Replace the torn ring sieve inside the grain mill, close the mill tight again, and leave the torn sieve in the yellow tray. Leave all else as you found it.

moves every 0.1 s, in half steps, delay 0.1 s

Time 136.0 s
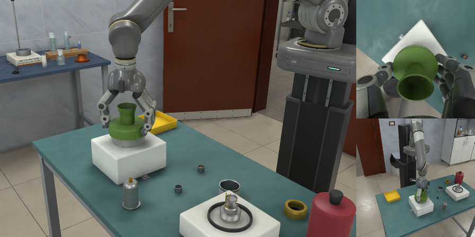C524 R463622514500600500600500491106t500434676i530556678m500563678r470556678e535492544

hold
R503498499500500500500
R502498501
hold
R500500500
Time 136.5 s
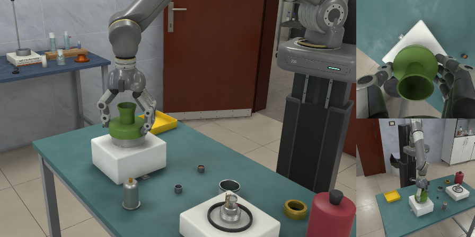C524 R463621514500600500600500491106t500434676i530556678m500563678r470556678e535492545

hold
R500498500
R500486500
R500472500e507486516
R502454501e510478523
R504442502
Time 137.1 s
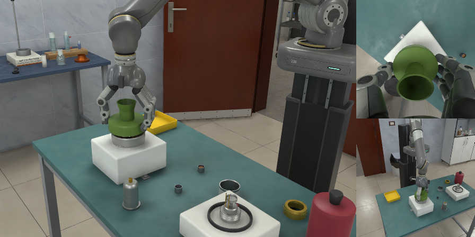C524 R463617514500600500600500491106t500434676i530556678m500563678r470556678e536491546

R514440503500502500500m500479499
R530450512500506500500
R556468523498510499500
R576486531499512497500
R587506536501514498500
